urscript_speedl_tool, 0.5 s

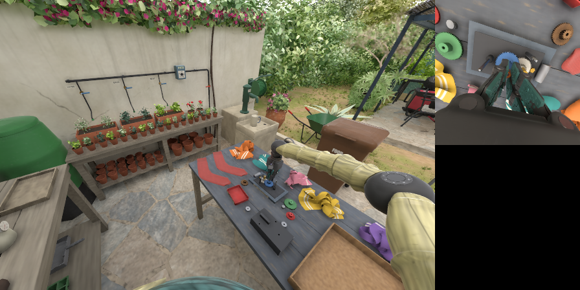R 349 705 673, -1 100 -1, -56 1 83, 8. Base. Camera 812, 0 56 83, 100 0 0

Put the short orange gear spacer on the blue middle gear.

speedl(in_tool([-0.003, 0.001, 0.010, 0.00, 0.00, 0.00]), a=5)
rq_move(255)
set_base([0.000, 0.000, 0.000])
